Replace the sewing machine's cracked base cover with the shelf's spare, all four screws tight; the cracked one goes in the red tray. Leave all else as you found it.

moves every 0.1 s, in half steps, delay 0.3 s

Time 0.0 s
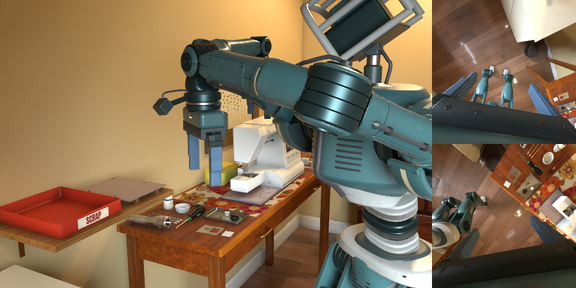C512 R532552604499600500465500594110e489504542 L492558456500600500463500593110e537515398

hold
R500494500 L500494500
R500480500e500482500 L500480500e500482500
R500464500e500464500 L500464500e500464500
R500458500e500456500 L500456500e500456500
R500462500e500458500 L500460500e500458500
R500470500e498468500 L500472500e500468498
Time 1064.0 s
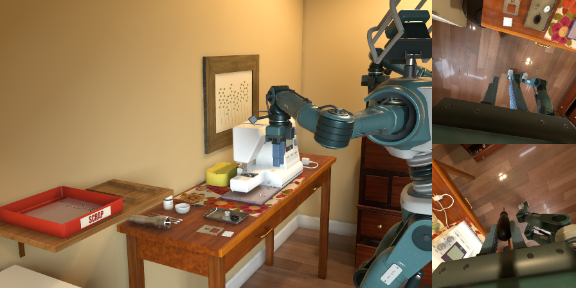C512 R672562742500600500573500432025e737540726 L546589589500600501547499588024e570547519

R500470500e500470500 L498472502e498466502
R500456500e500456500 L500456500e498456502
R500450500e498454502 L500450500e500454500
R500448500e498454502 L500450500e500452500
R500454500e500456500 L500456500e500456500
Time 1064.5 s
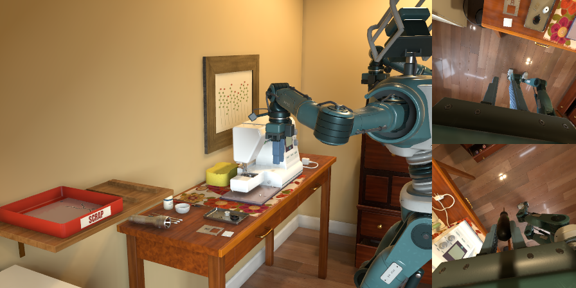C512 R672558742500600500573500432025e737537726 L546585589500600500547500588024e570544519

R500468500e504458496 L500468500e500462500
L500484500e500478500
R500496500
hold
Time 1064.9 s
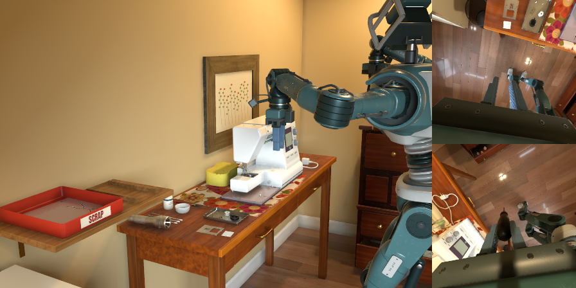C512 R672547742500600500573500432025e737525726 L546574589500600501547500588024e570532519

L500500500
hold
R496500498500496500500
R463510491502472502500e482494518
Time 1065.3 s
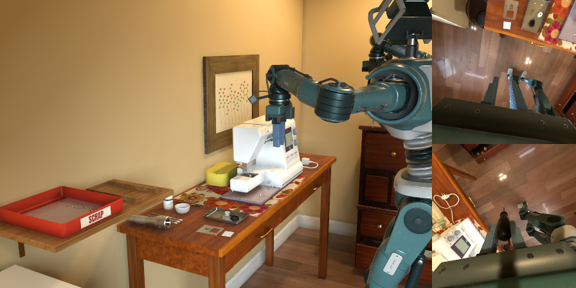C512 R672546742500600500573500432025e738524726 L546573589500600501547500588024e570531519

R424524483502446504500e459494540
R403530477502434504500
R401530477505430506500
R403530477507432505500 L500500500
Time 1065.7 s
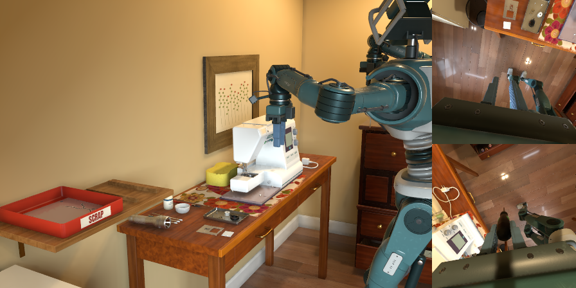C512 R664548740499600501586502449025e733523731 L546573589500600501547500588024e570531519

R403528477507434505500
R401530477507438505500
R401530477506442503500
R403530477506444503500e400536527
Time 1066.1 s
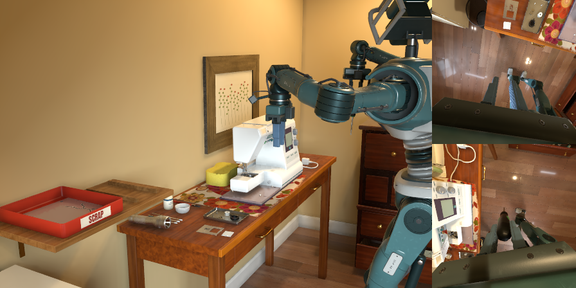C512 R643555735494600504600506498025e713531744 L546573589500600500547500588024e570531519

R405530476506448503500e407520516
R409530472509452505500e417508510
R415532470509452505500e426504505
R423534465510452503500e428506501
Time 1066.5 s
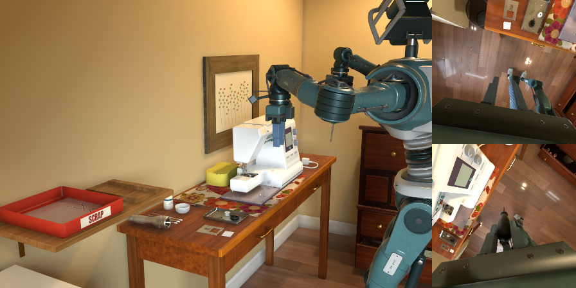C512 R624561730491599505593507536025e696538750 L546573589500600500547500588024e570531519

R430536460510454503500
R434538456510454503500
R438540453512452501500
R440538453512454501500
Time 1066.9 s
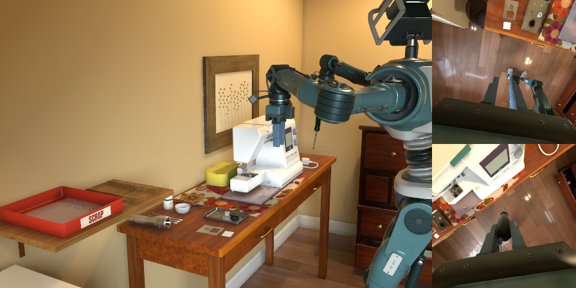C512 R604569722485599508571504570025e674541751 L546573589500600501547500588024e570531519

R439538451512456501500
R441540451512456501500
R441540451512458499500
R441540451512460499500
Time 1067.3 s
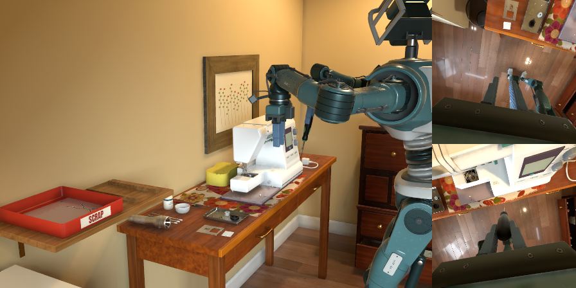C512 R592577713482598511546498589025e663544748 L546573589500600500547500588024e570531519

R442540455512462501500
R451538466512464501500
R460536484510468501500
R470534501508474499500
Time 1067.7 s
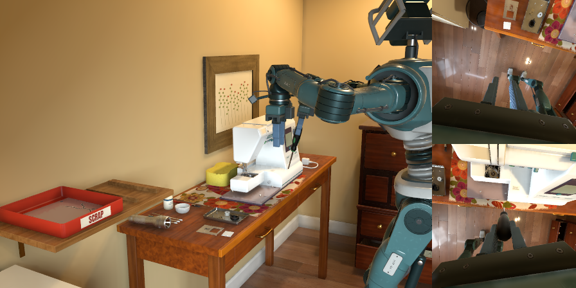C512 R579586702479597515516489598025e648548743 L546573589500600500547500588024e570531519

R477534516506476497500
R484532528506478497500
R491530537506480499500
R493528539506482499500
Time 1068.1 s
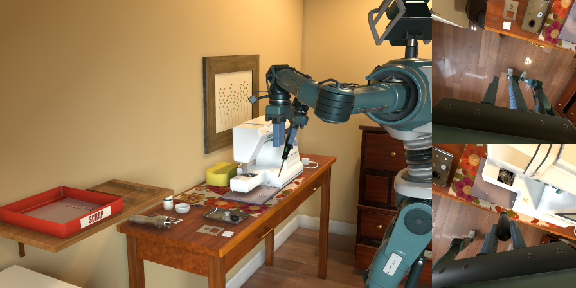C512 R570595700476596516491481598025e641550738 L546573589500600501547500588024e570531519

R495526535504484498500
R496518522504490500500
R499510512502494500500
hold
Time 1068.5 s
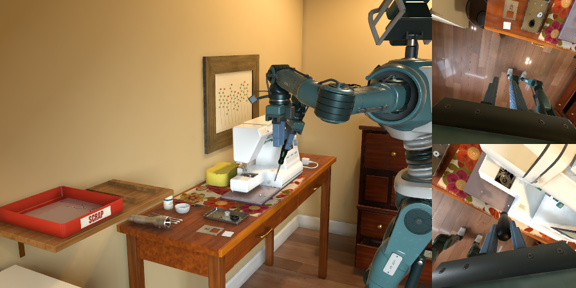C512 R569601707475595517478478595025e644551740 L546573589500600501547500588024e570531519

R500500502
hold
hold
R501518508
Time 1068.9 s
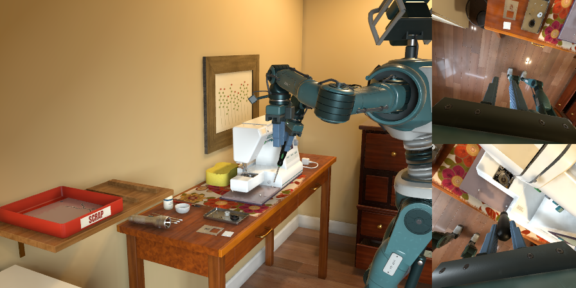C512 R568603710475595517474477594025e646551740 L546573589500600501547500588024e570531519

R501536514
R501536512
R497522506
R496510502
hold
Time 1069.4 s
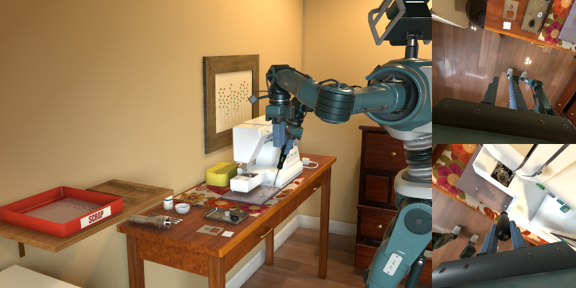C512 R568608712475595517474477594025e647553740 L546573589500600501547500588024e570531519

hold
R502494498
R504484498
R500484502
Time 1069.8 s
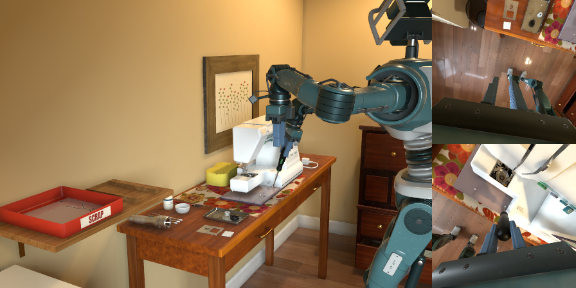C512 R568609712474595517475476594025e647554740 L546573589500600501547500588024e570531519

R497492508
hold
R498500504
hold
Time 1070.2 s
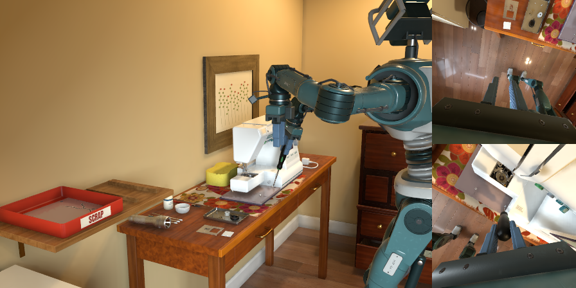C512 R568607713475595517474477594025e647553741 L546573589500600501547500588024e570531519

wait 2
R500500500
R498504502
R496508502
hold
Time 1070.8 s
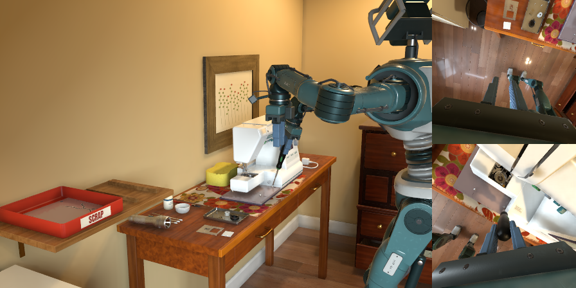C512 R568607713475595517474477594025e647553741 L546573589500600501547500588024e570531519

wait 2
R500500500
R502496498
hold
R498496500
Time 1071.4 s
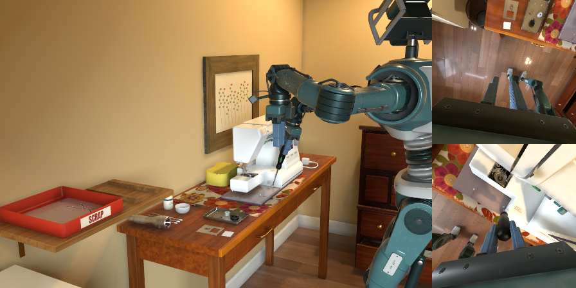C512 R567607714475595517474477594025e647553741 L546573589500600501547500588024e570531519

hold
hold
hold
hold
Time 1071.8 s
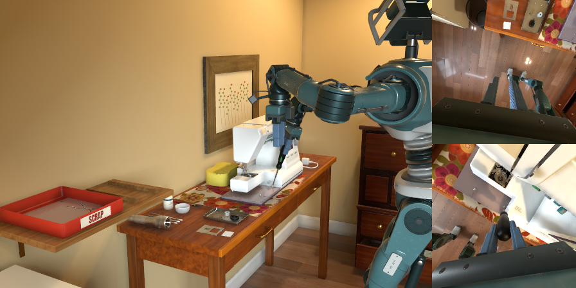C512 R567607713475595517474477594025e647553741 L546573589500600501547500588024e570531519

R500500502
R498504502
R498508502
hold
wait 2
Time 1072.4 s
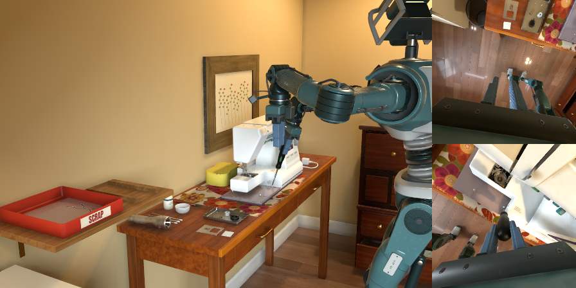C512 R567607714475595517474477594025e647553741 L546573589500600501547500588024e570531519

R500500500
R500496500
R502496500
R504496502
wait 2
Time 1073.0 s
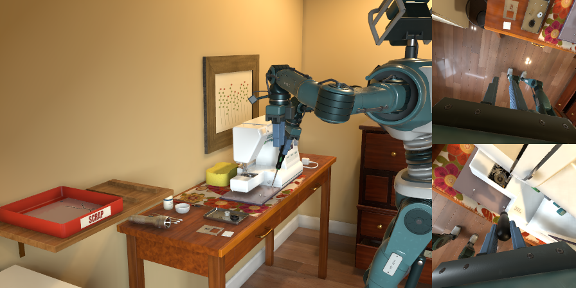C512 R567607714475595517474477594025e647553741 L546573589500600501547500588024e570531519

hold
R500500498
hold
R500504500
R498508500
R498506500
hold
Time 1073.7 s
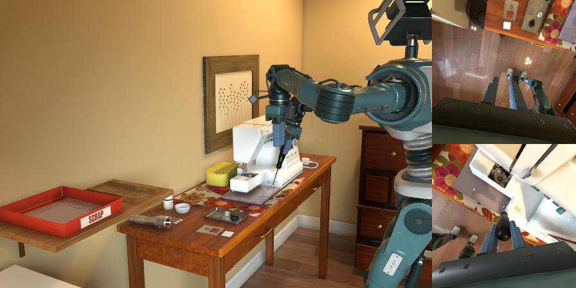C512 R567607714475595517474477594025e647553741 L546573589500600501547500588024e570531519

hold
R500500500
R502496500
R500496498
R500496496
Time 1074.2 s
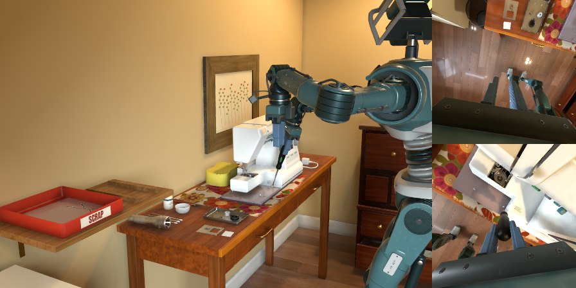C512 R567607714475595517474476594025e647553741 L546573589500600501547500588024e570531519

hold
hold
hold
R498500500
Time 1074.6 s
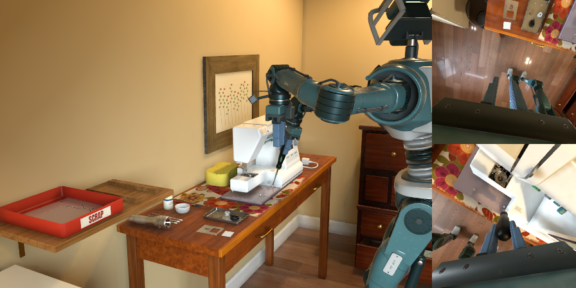C512 R567607713475595517474477594025e647553741 L546573589500600501547500588024e570531519

hold
R496504500
R496506502
R498506502
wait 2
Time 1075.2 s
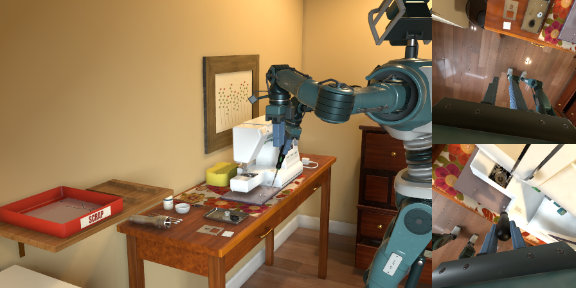C512 R567607713475595517474477594025e646553740 L546573589500600501547500588024e570531519

R500498500
R500494498
R500492498
R502496498
hold
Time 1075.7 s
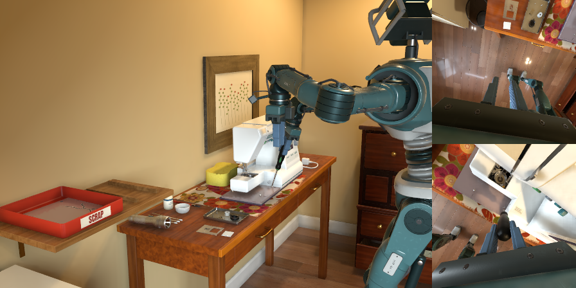C512 R567607713475595517474477594025e646553740 L546573589500600501547500588024e570531519

R502500502
hold
hold
hold
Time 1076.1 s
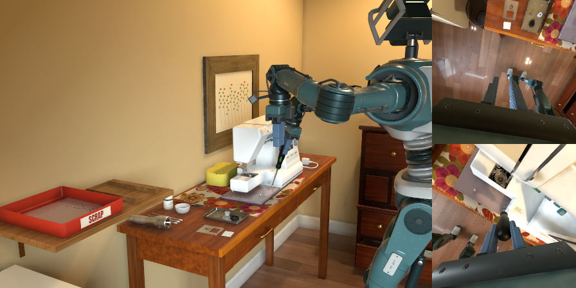C512 R567607713475595517474477594025e646552741 L546573589500600501547500588024e570531519

R500500498
R500504498
R500508500
hold
R498504502
hold
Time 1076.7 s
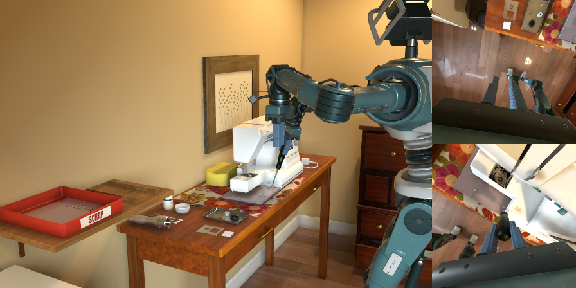C512 R567607713475595517474477594025e646553740 L546573589500600501547500588024e570531519

hold
R500500500
R502496498
hold
R502496500
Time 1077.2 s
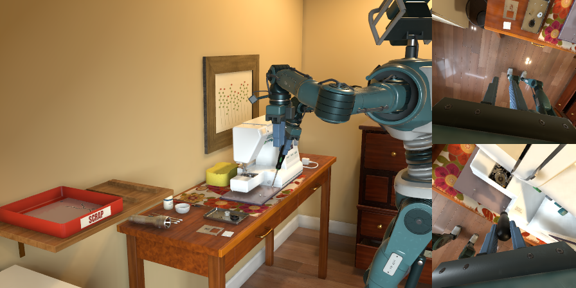C512 R567607713475595517474477594025e646553740 L546573589500600501547500588024e570531519

hold
hold
hold
R502500500
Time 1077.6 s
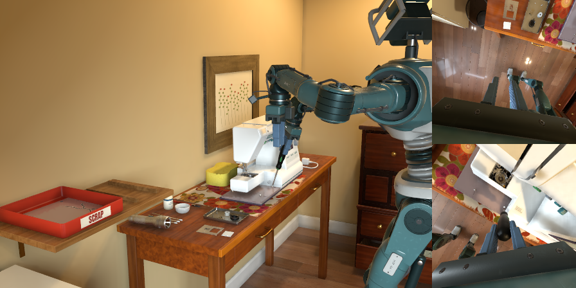C512 R567607713475595517474477594025e647552741 L546573589500600501547500588024e570531519

R504500502
R502504502
R498508502
hold
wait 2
